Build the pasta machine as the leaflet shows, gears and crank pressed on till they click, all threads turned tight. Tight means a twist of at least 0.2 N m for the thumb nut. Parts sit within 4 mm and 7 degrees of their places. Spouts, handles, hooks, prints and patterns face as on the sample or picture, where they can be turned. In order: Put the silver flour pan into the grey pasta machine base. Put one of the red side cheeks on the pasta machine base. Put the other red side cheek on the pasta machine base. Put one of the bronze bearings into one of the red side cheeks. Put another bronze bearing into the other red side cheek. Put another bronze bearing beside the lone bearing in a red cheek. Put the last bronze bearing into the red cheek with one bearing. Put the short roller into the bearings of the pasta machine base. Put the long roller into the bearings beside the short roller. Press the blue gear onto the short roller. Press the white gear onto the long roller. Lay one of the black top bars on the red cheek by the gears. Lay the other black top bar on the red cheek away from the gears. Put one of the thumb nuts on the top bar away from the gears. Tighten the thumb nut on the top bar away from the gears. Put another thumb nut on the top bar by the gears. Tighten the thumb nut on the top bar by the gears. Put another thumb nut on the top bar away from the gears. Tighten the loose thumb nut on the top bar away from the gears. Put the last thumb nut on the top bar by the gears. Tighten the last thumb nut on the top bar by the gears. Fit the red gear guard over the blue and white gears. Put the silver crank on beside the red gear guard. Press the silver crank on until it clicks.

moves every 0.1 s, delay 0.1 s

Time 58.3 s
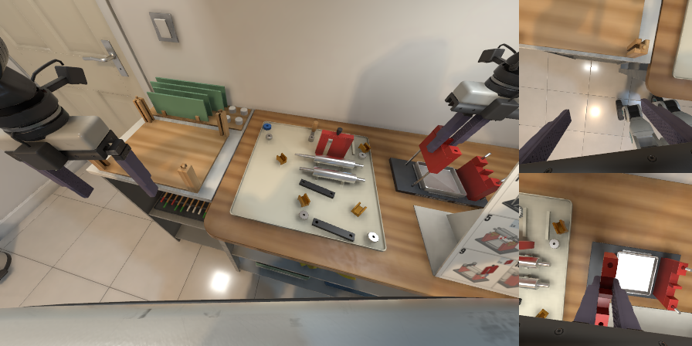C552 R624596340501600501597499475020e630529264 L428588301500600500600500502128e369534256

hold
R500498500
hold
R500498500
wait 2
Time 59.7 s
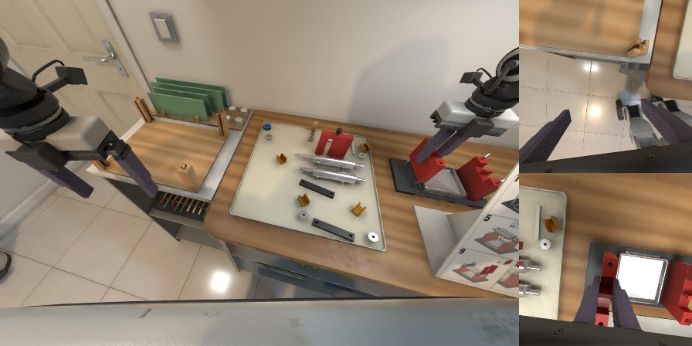C552 R624608340501600500597499475020e630531265 L428589302500600500600500502128e370534256

R500516500
R500510500
R500506500
hold
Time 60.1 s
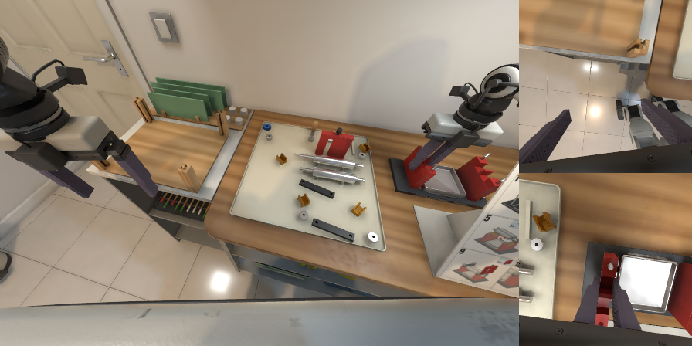C552 R624616340501600501597499474020e630534266 L428589302500600500600500502128e370534256

hold
hold
R500499500500500500511
hold
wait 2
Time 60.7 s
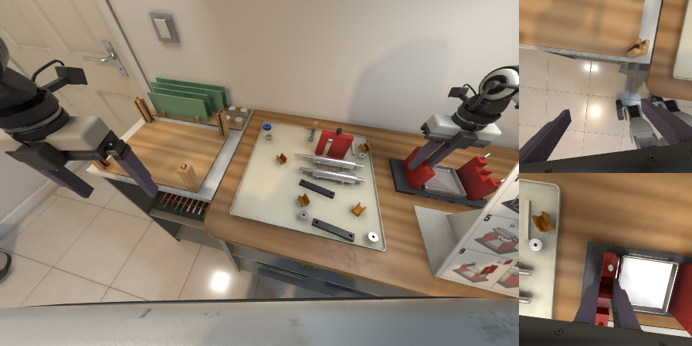C552 R624617340501600501597499474020e630534266 L428589302500600500600500502128e370534256

hold
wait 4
R500501500
hold
R500501500
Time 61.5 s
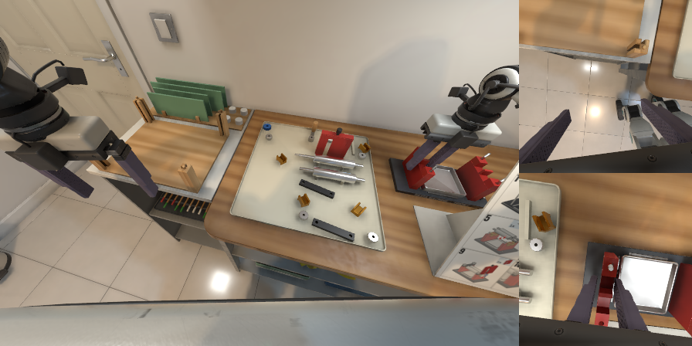C552 R624616340501600501597499474031e630534266 L428589302500600500600500502128e370534256

hold
hold
R500492500
R500481500
R500465500500501500500
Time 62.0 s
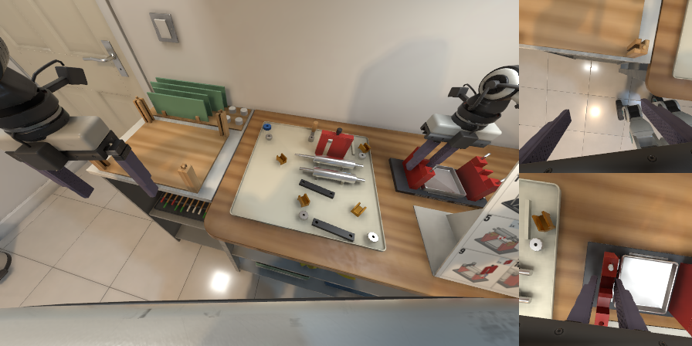C552 R624615340501600500597499475031e630534266 L428589302500600500600500502128e370534256

R498457502500503500514
R492470509500509500500
R486489516499515500500e488490517
R484501520499518500500
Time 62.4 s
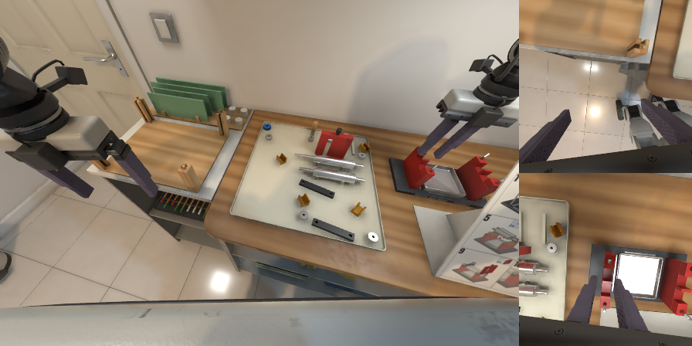C552 R623601342501600501595499468031e629530267 L428589302500600500600500502128e370534256

R484504520500519500500
R484506519500519500500
R483506520501519500500
R483506521501519500500
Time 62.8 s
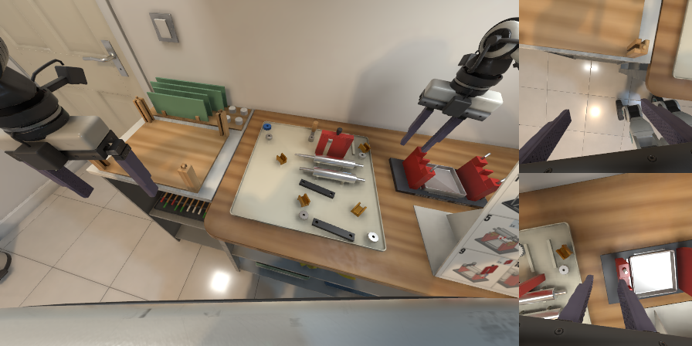C552 R616602350501600500582499443045e623528276 L428588302500600500600500502128e370534256

R484505520500519501500
R484505520500519501500
R484506520500518500500
R483506520500518500500
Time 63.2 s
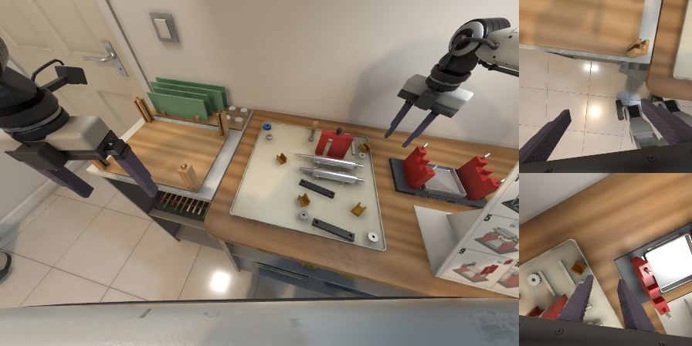C552 R608604359501600500562499421045e615529285 L428589302500600500600500502128e370534256

R484505520501519500500
R484507519501518500500
R486509518501517500500
R491514512500511500500
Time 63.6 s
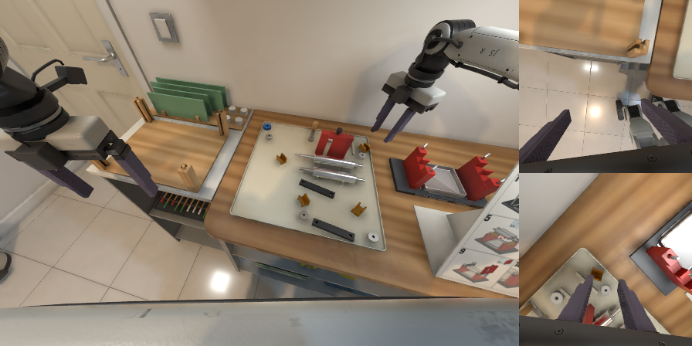C552 R601607368500600500537500407045e604532293 L428589302500600500600500502128e370534256

R496516506500505500500
R499511502
hold
hold
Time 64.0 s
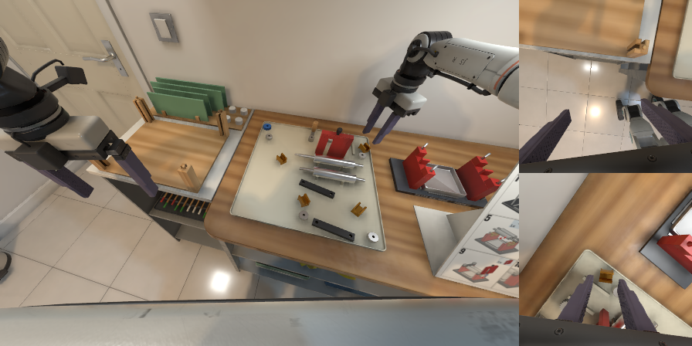C552 R598612371500600500527500404045e599535297 L428589302500600500600500502128e370534256

hold
hold
hold
R500507499
R500515498
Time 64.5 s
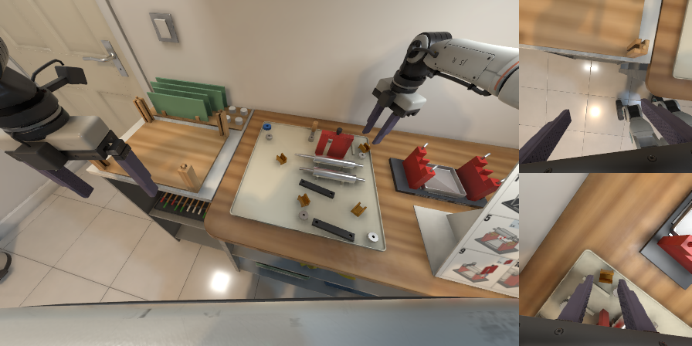C552 R598613371500600500527500404045e599535297 L428589302500600500600500502128e370534256

R500522498500501500500
R500526499
R500521500
R500514500
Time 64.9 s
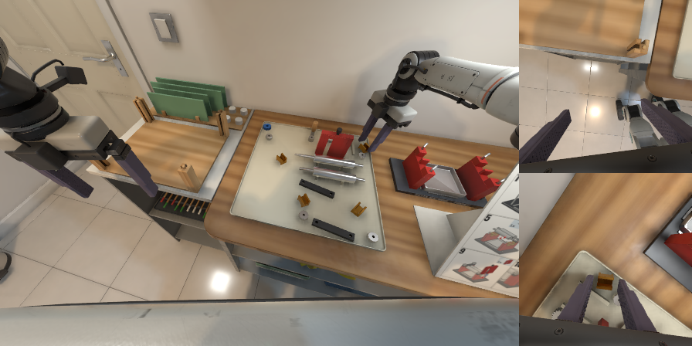C552 R598623371500600500526500403045e599539297 L428589302500600500600500502128e370534256

hold
R500502500
hold
hold
R499500500500500500460
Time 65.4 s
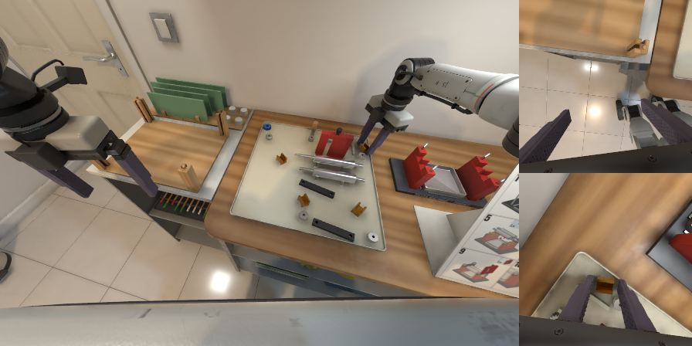C552 R598625371500600500526500403045e599542297 L428589302500600500600500502128e370534256

R500500500500500500460
R500500500500500500460
R500500500500500500468
hold
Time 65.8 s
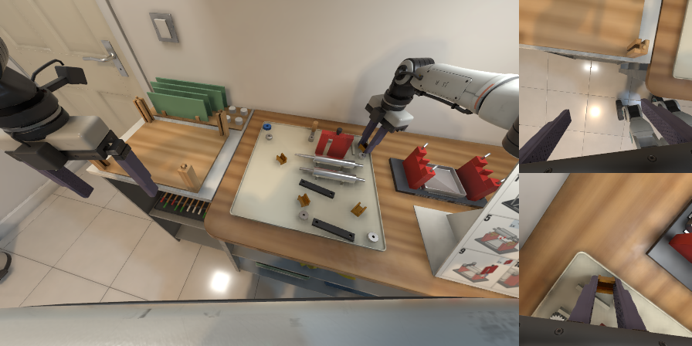C552 R598625371500600500526500403029e599542297 L428589302500600500600500502128e370534256

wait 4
R500492500
R500482500
R502467499500499500500
R504455497500498500500
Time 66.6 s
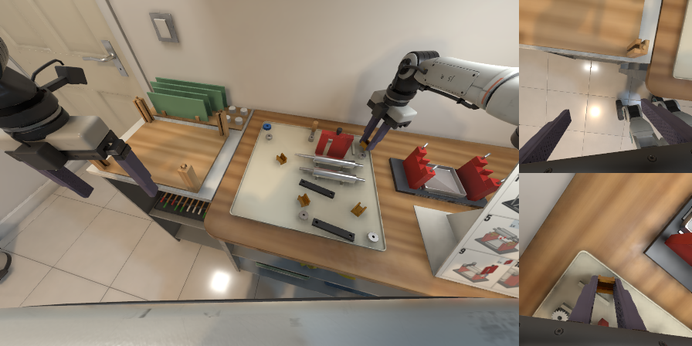C552 R598620371500600500526500404029e599540297 L428589302500600500600500502128e370534256

R510451492500495500500
R518454487500491500500
R527464480499487501500e522479481
R534474475499484500500
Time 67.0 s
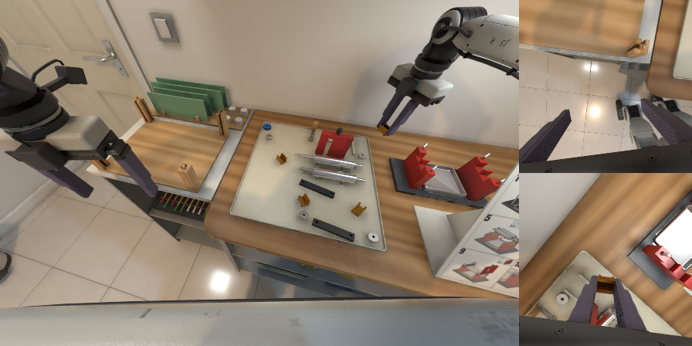C552 R604599367500600501536501407029e606529292 L428589302500600500600500502128e370534256

R537485473500483500500
R538494473500482500500
R539498473499482500500
R538499473499482500500
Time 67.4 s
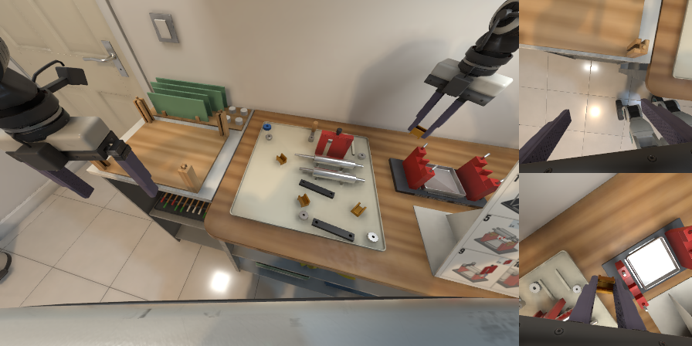C552 R619594356500600501557500418029e618525281 L428589302500600500600500502128e370534256

R538499473500482500500
R539499473500482500500
R538499473500482500500
R538499473500482500500
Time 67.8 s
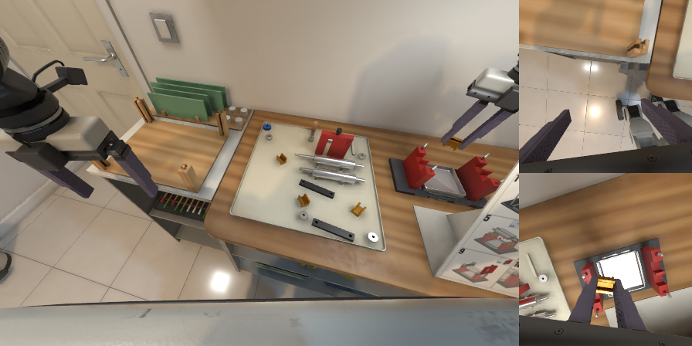C552 R636594344500600500577500436029e627527269 L428589302500600500600500502128e369534256

R538499473500482499500
R538500473499482499500
R536506474499483500500
R531514478500485500500
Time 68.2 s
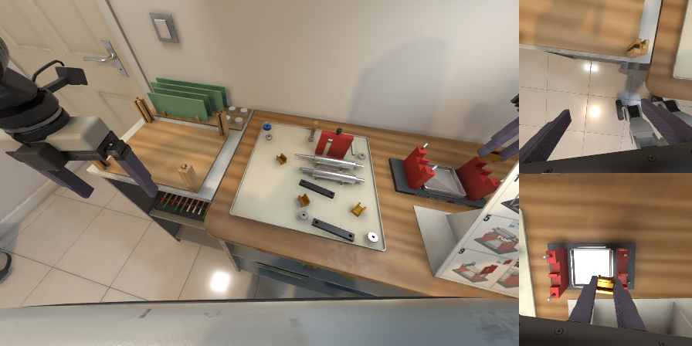C552 R655594331500600500593500463029e632530260 L428589302500600500600500502128e370535256

R519518487500491500500
R507517495500496500500
R501510500500499499500
hold
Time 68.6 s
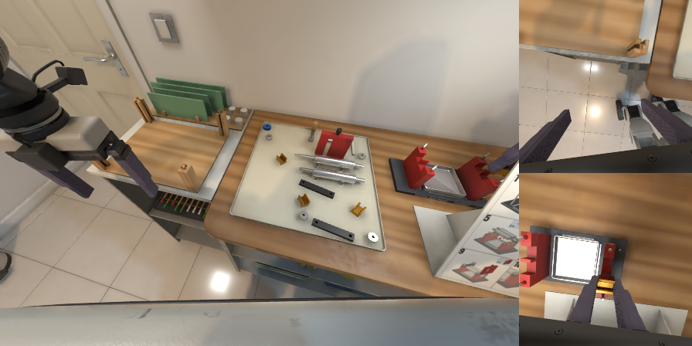C552 R662601326499600500597500474029e634533256 L428589302500600500600500502128e370534256

hold
R499502500501500500500
R499504500
R500505499
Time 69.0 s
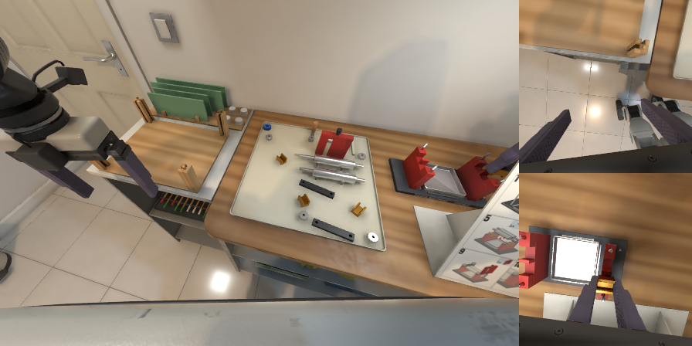C552 R661602326500600501597500474029e635533255 L428589302500600500600500502128e370534256

R500506499
R500508499
R500509499
R501511499
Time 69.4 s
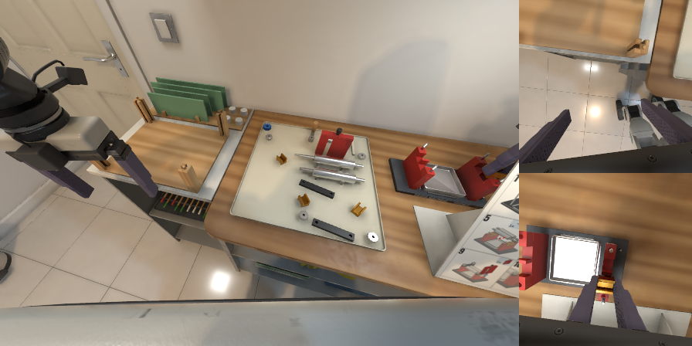C552 R661604326500600501597500474029e635534255 L428589302500600500600500502128e370534256

R501515498
R501515498499500500500
R501516498
hold
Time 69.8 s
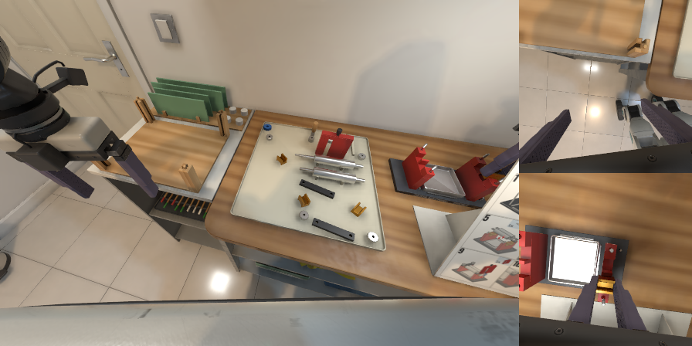C552 R662605326501600501597500474029e636534256 L428589302500600500600500502128e370535257

hold
R501515500500500500500
R501513502501500500500
R501510505502500500500
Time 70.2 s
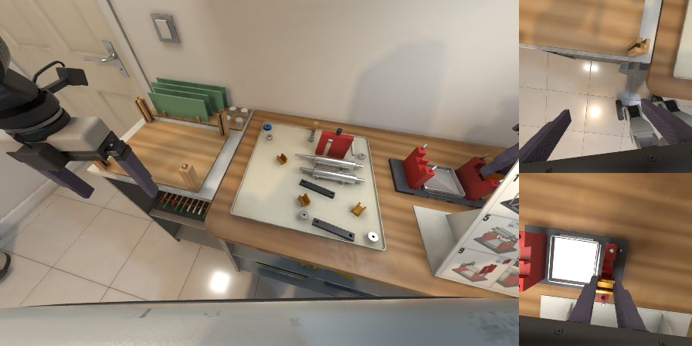C552 R662605326501600501597499474029e635534256 L428589302500600500600500502128e370535257

R501507508503500500500
R501505510504500500500
R501504510505500499500
R501504511
hold
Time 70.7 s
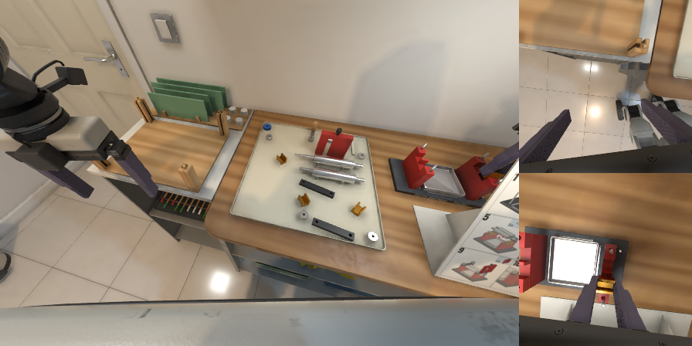C552 R662605327501600503597499474029e635534255 L428589302500600500600500502128e370535257

hold
R500504508502499500500
R500506506
R500508503500500500500
R500511500499500501500
R500514498499500501500
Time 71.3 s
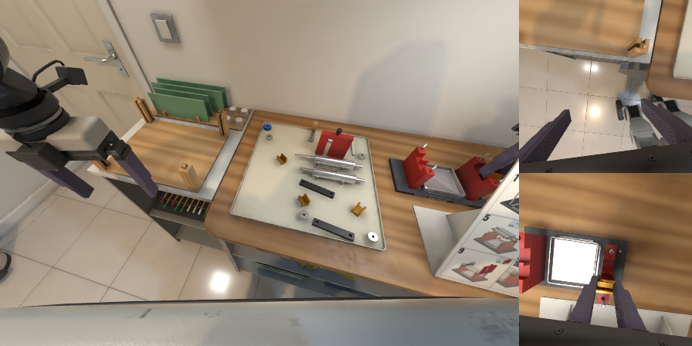C552 R662605327502600502597499474029e636534255 L428589302500600500600500502128e370535257

R501516497499500501500
R501517497
R501518497
R501519496498500501500e499501503
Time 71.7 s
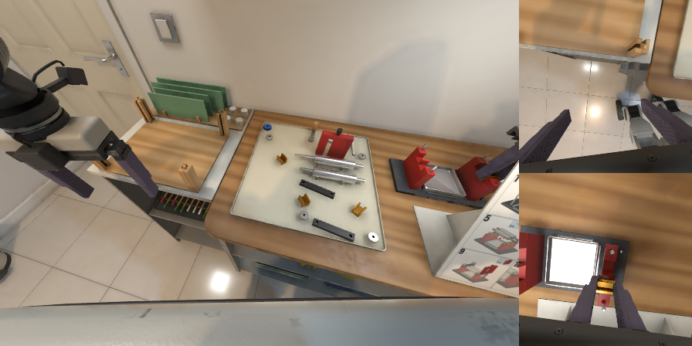C552 R662608326502600502596499474029e636535255 L428589302500600500600500502128e370535256

R501520496e499501505
Re499502502
R501517496
hold
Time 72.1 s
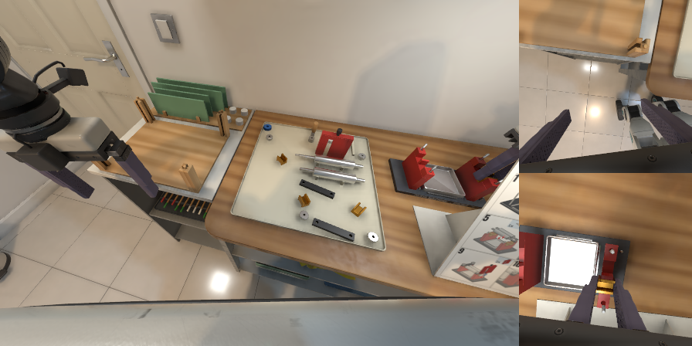C552 R662609327501600502597499474029e636535255 L428589302500600500600500502128e370534257

hold
R500509497
R500502498497500501511
R499501499
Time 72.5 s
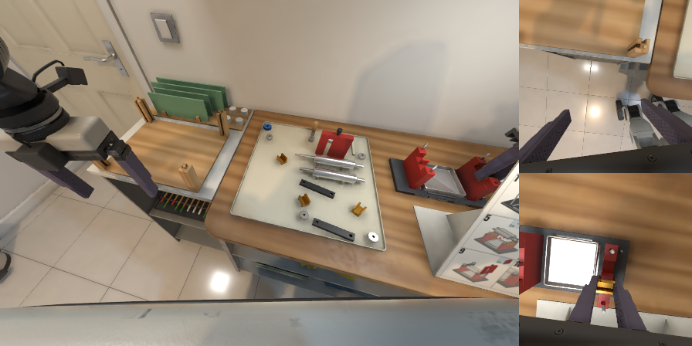C552 R662609326501600502597499474029e636535255 L428589302500600500600500502128e370535256

R499500499
hold
hold
hold
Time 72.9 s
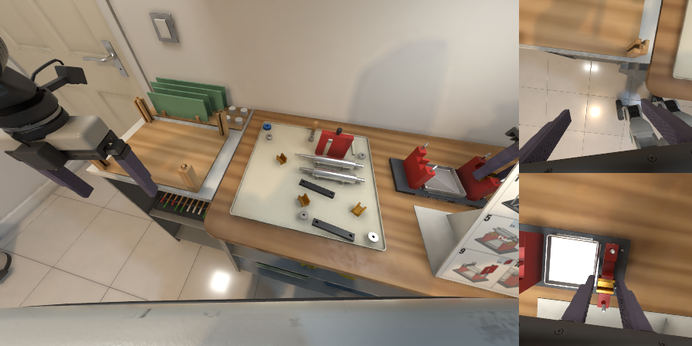C552 R661609326501600500597500474040e635534255 L428588302500600500600500502128e370534256

hold
hold
R500493500
R500484500
R497470499500499500500
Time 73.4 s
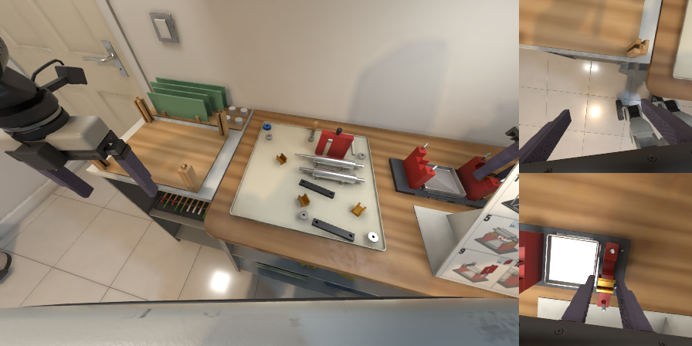C552 R661608326500600500597500474040e635534255 L428589302500600500600500502128e370534256

R492461498500498500506
R480462496500494500500
R467470494500489500500
R458483492500486500500
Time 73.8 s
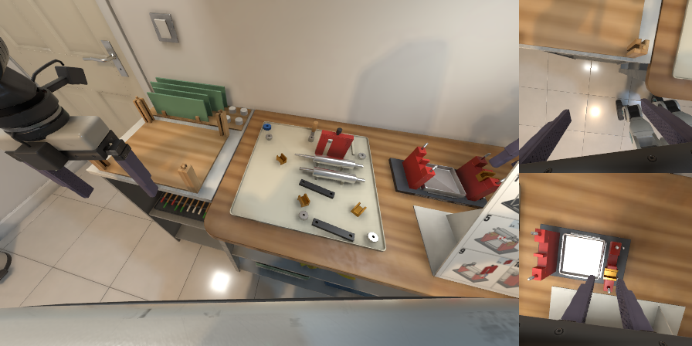C552 R657593325500600501598500479040e636532252 L428589302500600500600500502128e370534256

R452496491499485500500
R450503491499485500500
R450506491499484501500
R450507490499484501500e501500494
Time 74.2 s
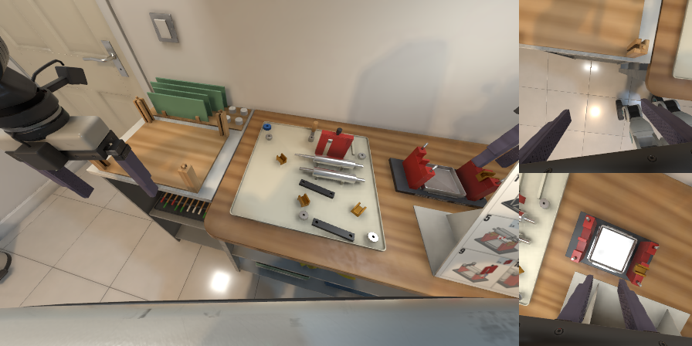C552 R637589321502600501600498501046e637533246 L428589302500600500600500502128e370534256

R449508490499484501500e500498499
R449507491499484502500e499498503
R449507491499484501500e498496507
R449507491500484501500
